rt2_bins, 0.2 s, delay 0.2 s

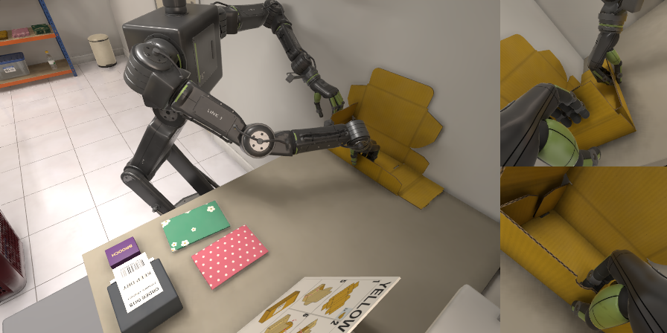R 632 30 832, 6 8 -100, 53 84 10, 0, tips 15 36 124, 20 49 125, 5 49 123, -12 46 121, -28 49 109. L 505 186 911, 29 -19 -94, -80 48 -35, 43, tips 15 -18 124, 21 -76 126, 4 -76 125, -13 -77 121, -27 -80 109. Base. Camera 441 -768 1460, -19 71 -67, 97 26 0

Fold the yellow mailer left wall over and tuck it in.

0 128 128 128 128 128 128 255 128 128 128 128 128 128 128 128 128 128 128 128 128 128 128 140 119 122 122 119 125 132 128 128 128 128 128 128 128 128 128 128 128 128 128 128 128 128 128 128
